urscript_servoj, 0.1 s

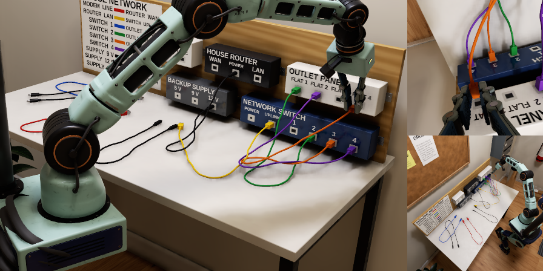R joints 17 40 8 58 10 60 -36, 738 -94 990, 41 16 -90, -35 94 1, 15. Torso joints 228. Base. Camera -345 -1007 1492, 52 75 -41, 83 -55 4
servoj([0.3052, 0.6995, 0.1450, 1.0192, 0.1793, 1.0456, -0.6273])
rq_move(228)
set_torso([0.228])
set_base([0.000, 0.000, 0.0000])

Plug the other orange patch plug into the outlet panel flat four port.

servoj([0.2995, 0.7252, 0.1423, 0.9772, 0.1754, 1.0611, -0.6220])
rq_move(254)
set_base([0.000, 0.000, 0.0001])
